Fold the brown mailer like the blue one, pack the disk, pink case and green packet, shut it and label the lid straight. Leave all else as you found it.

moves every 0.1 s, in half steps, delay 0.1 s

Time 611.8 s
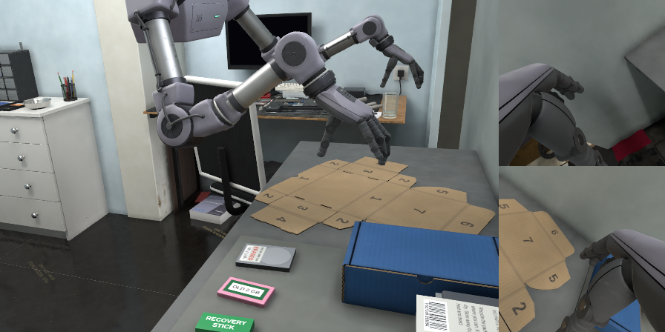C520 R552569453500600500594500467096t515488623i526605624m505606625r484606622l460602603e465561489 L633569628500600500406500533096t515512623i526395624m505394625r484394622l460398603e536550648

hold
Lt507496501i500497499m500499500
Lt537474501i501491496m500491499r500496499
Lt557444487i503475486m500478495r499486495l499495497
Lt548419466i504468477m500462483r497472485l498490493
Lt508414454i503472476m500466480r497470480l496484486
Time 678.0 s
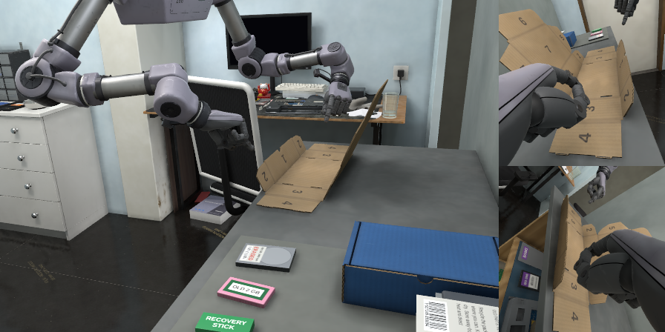C520 R492586502538592492565479574000t533578595i526607624m505540564r489538559l473536554e382536503 L562591601466592479496521598000t533422595i526390621m505460564r489462559l473464554e502549659

hold
hold
hold
hold
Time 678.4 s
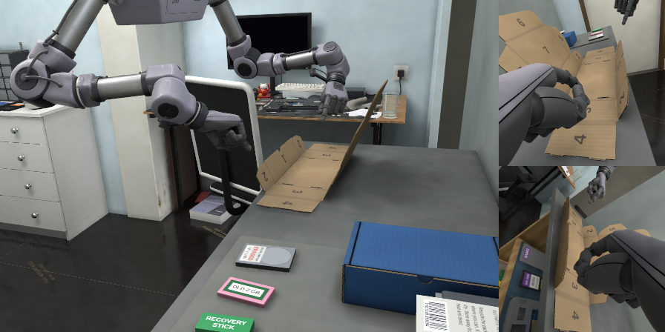C520 R493586502539592492564479574000t533578595i526607624m505540564r489538559l473536554e382536503 L562591601467592479496521598000t533422595i526390621m505460564r489462559l473464554e503549659

hold
R498508500502502500500 L495500454502506486500
R496514501502506500500 L488502409503514469500
R493516497502508500500 L483502383502516463500
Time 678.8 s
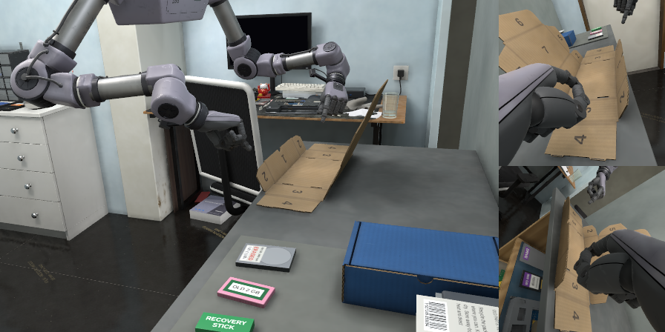C520 R493587503539592493565478573000t533578595i526607624m505540564r489538559l473536554e382536505 L561591596473594480500520598000t533422595i526390621m505460564r489462559l473464554e500552649

R496516501504508497500 L484500389504516463500
R496518503504508497500 L484498389504516463500
R496516501504506499500 L482504389503516465500
R496516501504506499500 L488528413500516472500
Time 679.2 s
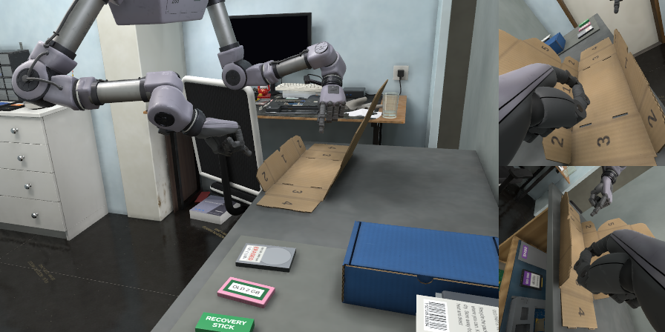C520 R491590502539592492569476568000t533578595i526607624m505540564r489538559l473536554e381537508 L559591571497599484517516597000t533422595i526390621m505460564r489462559l473464554e490555621

R496516503504508497500 L492556435497518478500
R497518505504508497500 L496580460497516484500
R496518503502506500500 L496588474498512488500
R496516503502506500500 L498566488499506492500
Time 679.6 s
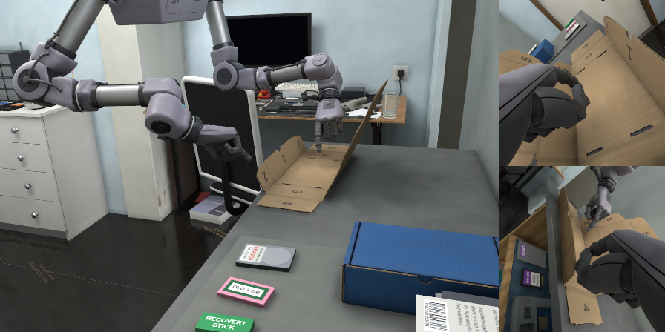C520 R491594503540591493572474564000t533578595i526607624m505540564r489538559l473536554e380538511 L557605559509598483531514594000t533422595i526390621m505460564r489462559l473464554e488553612

R496514503504506499500 L500540498501502496500
R498510502502504500500 L500526502
R500504500500502500500 L500524500502498498500
L498520502
